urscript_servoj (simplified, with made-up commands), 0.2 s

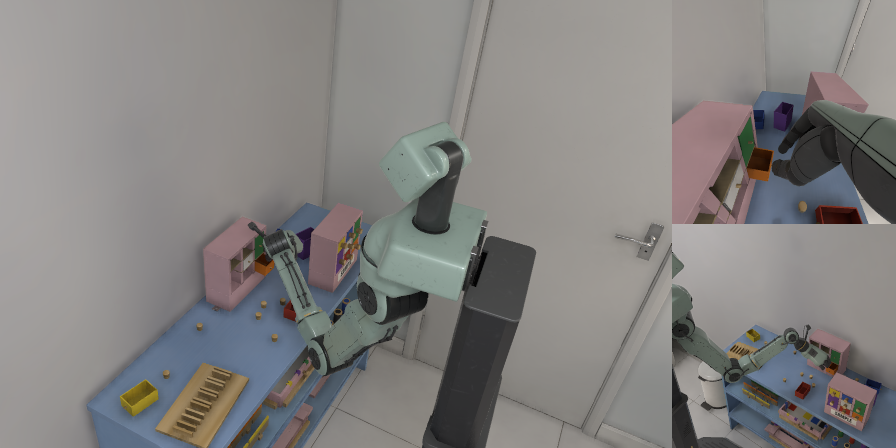R joints 37 22 96 -27 -78 76, 578 -466 165, 49 -17 -86, -28 -96 3, 4, tips 20 39 149, 21 73 151, 8 52 90, -14 48 80. Torso joints 666. Base. Camera -113 918 1375, 27 -77 -57, -92 -38 8
servoj([0.6456, 0.3877, 1.6793, -0.4642, -1.3530, 1.3194])
rq_move(245)
set_thumb([0.020, 0.039, 0.149])
set_index([0.021, 0.073, 0.151])
set_middle([0.008, 0.052, 0.090])
set_ring([-0.014, 0.048, 0.080])
set_torso([0.666])
set_base([0.000, 0.000, 0.0000])

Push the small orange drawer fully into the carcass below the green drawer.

servoj([0.6640, 0.3871, 1.6220, -0.4700, -1.3003, 1.3459])
rq_move(246)
set_thumb([0.020, 0.040, 0.149])
set_middle([0.007, 0.052, 0.089])
